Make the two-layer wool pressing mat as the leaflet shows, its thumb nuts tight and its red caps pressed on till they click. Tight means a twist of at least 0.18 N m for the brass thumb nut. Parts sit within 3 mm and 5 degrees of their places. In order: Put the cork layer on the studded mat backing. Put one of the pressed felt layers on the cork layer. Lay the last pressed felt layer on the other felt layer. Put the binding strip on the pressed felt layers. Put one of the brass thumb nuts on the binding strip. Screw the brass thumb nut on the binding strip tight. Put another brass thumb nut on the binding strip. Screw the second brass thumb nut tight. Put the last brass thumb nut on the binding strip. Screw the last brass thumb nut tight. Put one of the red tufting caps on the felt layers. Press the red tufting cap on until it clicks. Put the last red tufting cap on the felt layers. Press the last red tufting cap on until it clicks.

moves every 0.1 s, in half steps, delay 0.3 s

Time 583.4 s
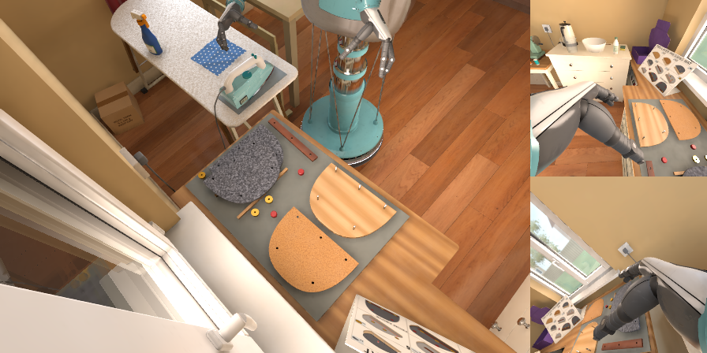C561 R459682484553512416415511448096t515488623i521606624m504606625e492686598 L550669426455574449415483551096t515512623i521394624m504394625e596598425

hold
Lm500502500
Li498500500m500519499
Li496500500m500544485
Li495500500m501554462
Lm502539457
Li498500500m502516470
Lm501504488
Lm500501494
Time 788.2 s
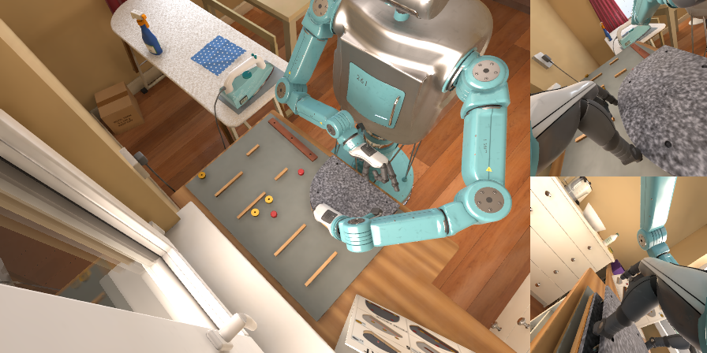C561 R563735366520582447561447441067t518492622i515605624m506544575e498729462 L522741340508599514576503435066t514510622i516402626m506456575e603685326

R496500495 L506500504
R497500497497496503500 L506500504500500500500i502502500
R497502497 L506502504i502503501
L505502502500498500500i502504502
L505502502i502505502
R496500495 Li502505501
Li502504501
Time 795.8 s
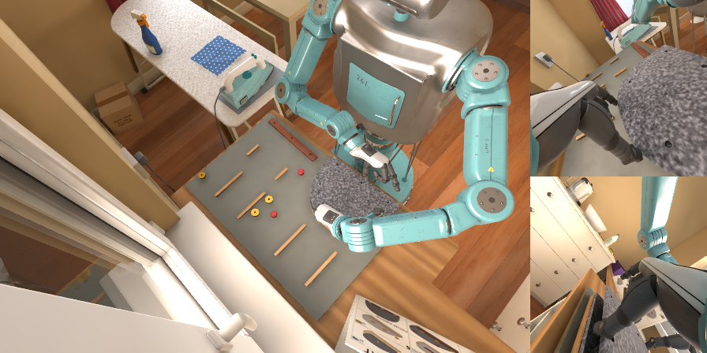C561 R564736367521582447562447442067t518492622i515605624m506544575e498729461 L522741340507599513576503436065t514510622i515403626m506456575e605684326

R494502496 Li502503500
R494504496498498505500 L504504505503500501500
R494506496 Li502503501
R493504494 L503506503
R492506493 L502506504500500500500i502504501
L502506504
R496504495 L504506505
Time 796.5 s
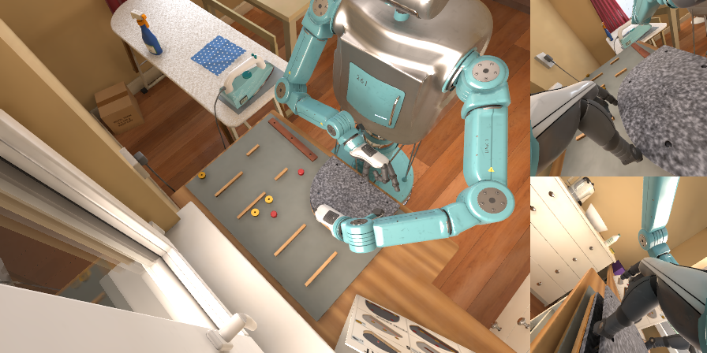C561 R564736367520582447563448442067t518492622i515605624m506544575e498729461 L522741340506599514577504436066t514510622i515402625m506456575e605685326

Li502503501
R497502497 L507504506
R497502497 L506504508i502504501
R495502498t490501500 L504504509
R493500499 L501504508
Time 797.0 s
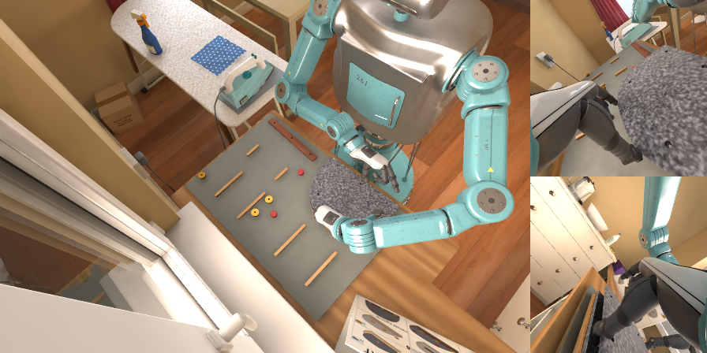C561 R564738366520582447563448442067t518492622i515605624m506544575e498729461 L522742339506599514577504436066t514510622i516402626m506456575e605685326

R490500498t490502500 L499504507
R491502495 L500504504
R495504494 L503504503
L506504504
L506504504
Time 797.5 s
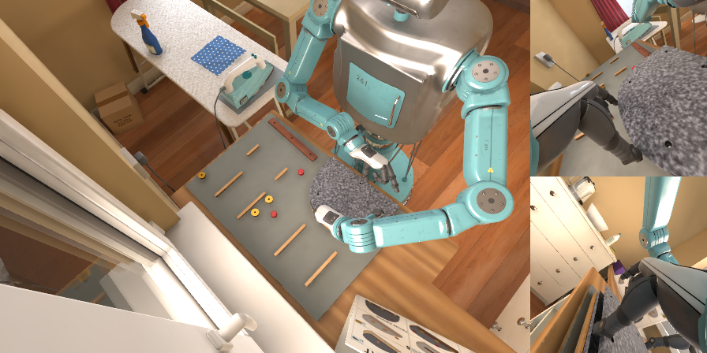C561 R564738367520582447563448442068t518492623i515605624m506544575e498729462 L522743340506599514577504436066t514510622i516402626m506456575e605686326

hold
Rt489501499 Li502504501
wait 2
Li502505501
hold
Rt490501500
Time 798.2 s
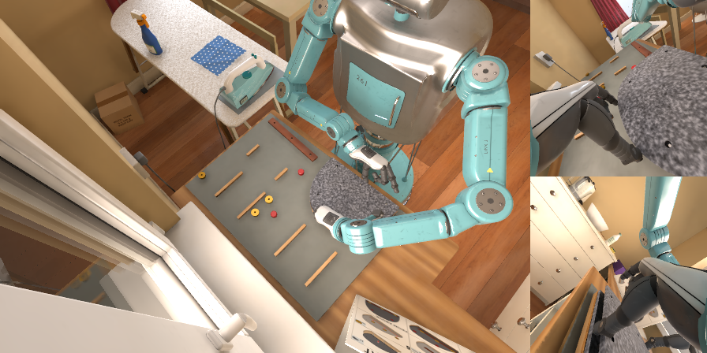C561 R564739367520582447563448442068t518492623i515605624m506544575e498729462 L522744339506599514577504436065t514510622i516403626m506456575e605686326

hold
hold
Rt490502499 Li501505501
hold
Li501506501
Rt491501499
hold
Rt492501500 Li502506502
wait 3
Li503504501
hold
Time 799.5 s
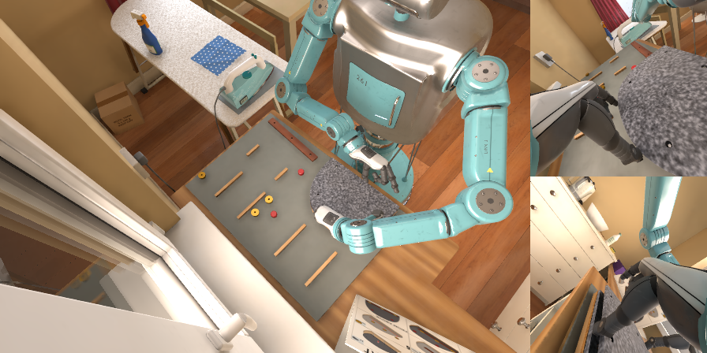C561 R564739367520582447563448442068t518492623i515605624m506544575e498729462 L522744339506599514577504436065t515510622i515404626m506456575e605686326

Rt491501499 Li502503500
Li502502500
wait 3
Li501504501
hold
Li501505501
hold
hold
Li502505501
Li502506502
hold
hold
Li501505501
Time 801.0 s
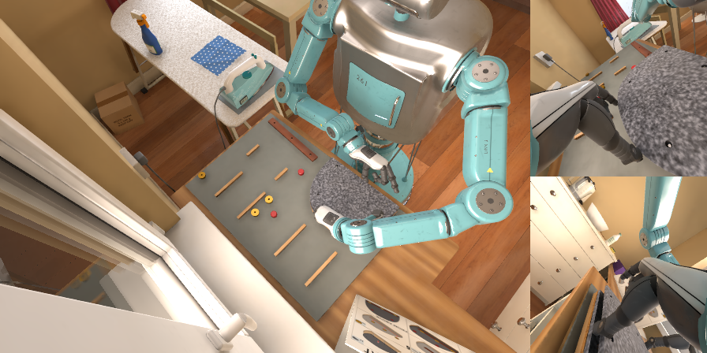C561 R564739367520582447563448442068t519492623i515605624m506544575e498729462 L522744339506599514577504436065t515510622i516403626m506456575e605686326

hold
Li501503500
hold
Li502502500
Li502503501
Li502504501
hold
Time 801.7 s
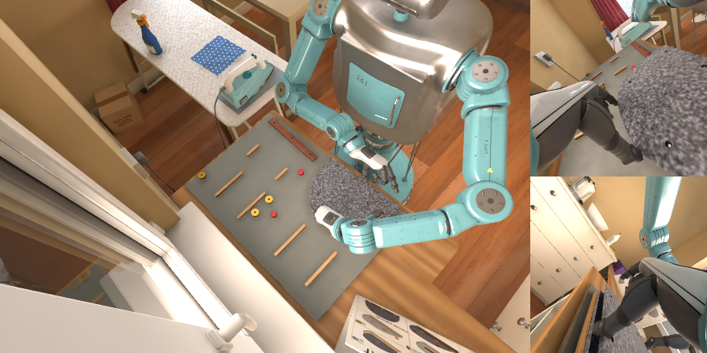C561 R564739367520582447563448442068t519492623i515605624m506544575e498729462 L522744339506599514577504436065t515510622i515403626m506456575e605686326

hold
Rt490502500 Li502505501
hold
Li502506502
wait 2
Li502505501
Li502504501
Li502503500
hold
Li502503500
hold
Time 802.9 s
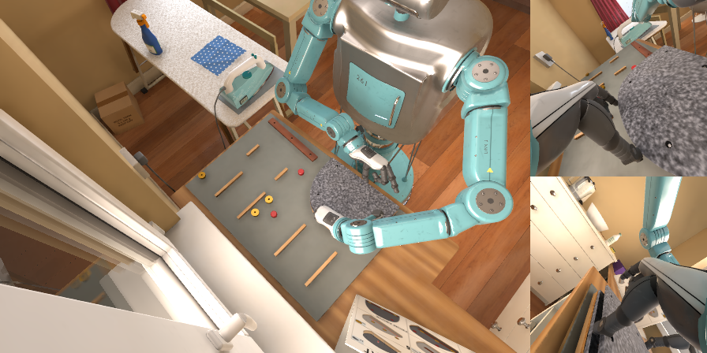C561 R564739367520582447563448442067t518492623i515605624m506544575e498729462 L522744339506599514577504436065t515510622i516403626m506456575e605686326

R496502495 L504504505i501503501
R496506495 L502508505i501504501
R496510495 L502512505i501505502
R495516498 L502516504i501506502
R497516499 L501516502i501506501
R501510502 L497512499
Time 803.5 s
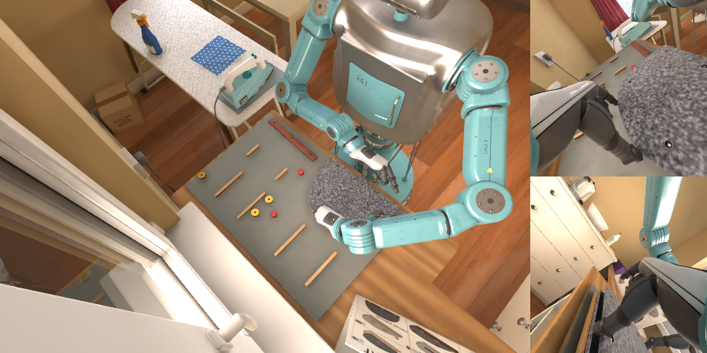C561 R564739366520582447563448442067t518492623i515605624m506544575e498729462 L522744339506599514577504436066t515510622i516402625m506456575e605686326

R504508505 L494506496i501504501
R505504506 L492500493
R505494506 L492488493i501498500e490488498
R505478506t498500500 L492474493i499490497
R507462506500498500500t501500500 L493462494t498502501i499488497
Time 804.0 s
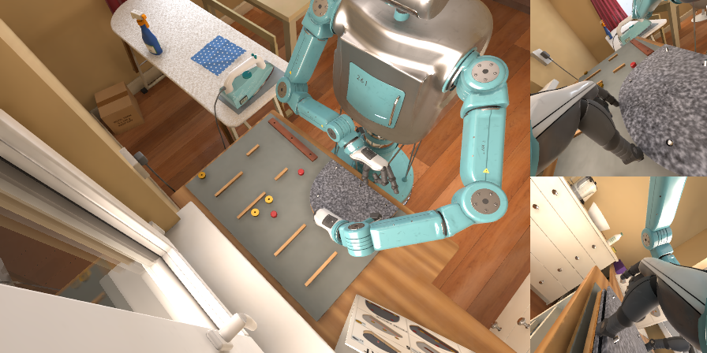C561 R564742367519582447563448442067t513493623i515605624m506544575e499730464 L521747339506599514577504436063t517510622i516407627m506456575e603688327

R506450504t504497501 L496452495t496503501
R503452503t505495500 L497450497
R502460504t504496500 L499460498t498501500i500499500
R501474502 L499474498
Rt501499500
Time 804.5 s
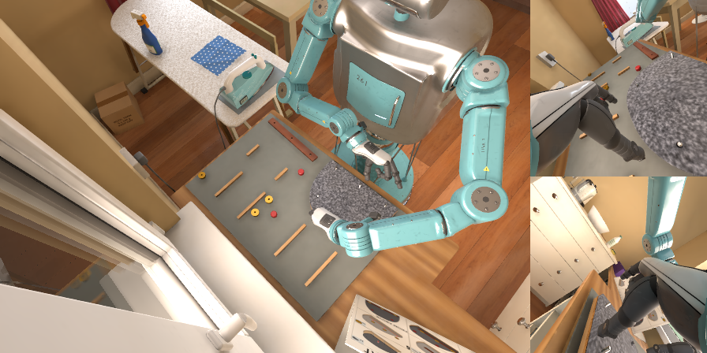C561 R566735369519582447564448443067t511492623i515605624m506544575e499729462 L520740337506599514577504436070t517511623i516395624m506456575e602684326

hold
R500500500
hold
hold
hold
hold
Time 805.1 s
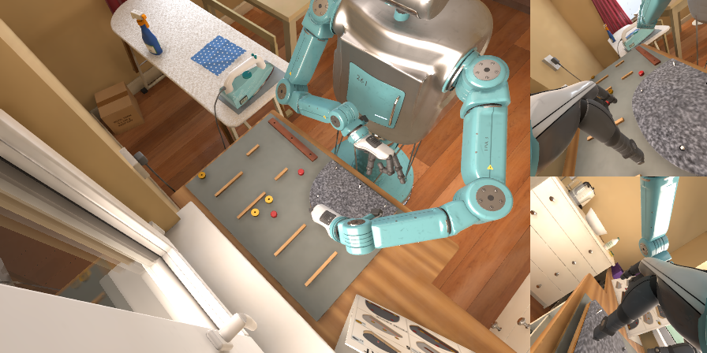C561 R566729369520582447564448443072t515488623i515605624m506544575e499728460 L519734337506599514577504436071t515512623i516396624m506456575e602682326

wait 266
B500499498
B500492488
B501482470
B502473455
B502469449
B501472454
B501480467
